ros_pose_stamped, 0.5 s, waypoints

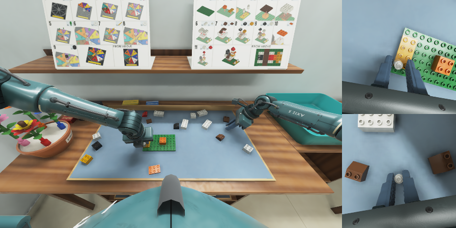R 536 -318 35, 17 38 -91, 91 -41 0, 14. L 426 130 52, 32 2 -95, 11 -99 2, 25. Base. Head 0 42. Camera 113 0 510, 74 0 -67, 0 -100 0
right_pose: {position: {x: 0.5361, y: -0.3184, z: 0.0352}, orientation: {x: -0.822, y: -0.529, z: -0.179, w: 0.114}}
right_gripper: {position: 0.0144}
left_pose: {position: {x: 0.4263, y: 0.1300, z: 0.0515}, orientation: {x: 0.985, y: 0.055, z: 0.164, w: 0.001}}
left_gripper: {position: 0.0254}
base: {forward: 0.0000, left: 0.0000, turn_left: 0.000}
head: {pan: 0.000, tilt: 0.732}

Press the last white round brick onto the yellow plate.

right_pose: {position: {x: 0.5232, y: -0.2301, z: 0.0582}, orientation: {x: -0.848, y: -0.485, z: -0.185, w: 0.104}}
right_gripper: {position: 0.0000}
left_pose: {position: {x: 0.4927, y: 0.1881, z: 0.0703}, orientation: {x: 0.982, y: 0.054, z: 0.180, w: -0.003}}
left_gripper: {position: 0.0737}
head: {pan: 0.002, tilt: 0.732}
